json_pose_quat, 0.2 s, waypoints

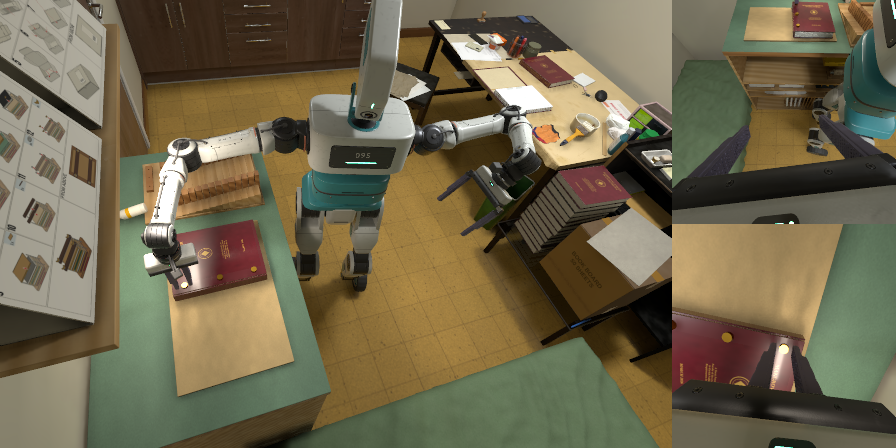R 435 -552 77, 0 0 -100, 31 -95 0, 28. L 307 292 258, 13 -58 -80, -93 -35 10, 128. Base. Camera 986 -248 1151, -58 14 -80, 8 99 12
{"right": {"position": [0.435, -0.552, 0.077], "rotation": [0.002, -0.988, -0.156, 0.001], "gripper": 0.028}, "left": {"position": [0.307, 0.292, 0.258], "rotation": [0.214, 0.789, -0.528, 0.229], "gripper": 0.128}, "base": [0.000, 0.000, 0.000]}

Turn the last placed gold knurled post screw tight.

{"right": {"position": [0.432, -0.543, 0.105], "rotation": [0.002, -0.957, -0.290, 0.001]}, "left": {"position": [0.307, 0.293, 0.258]}}
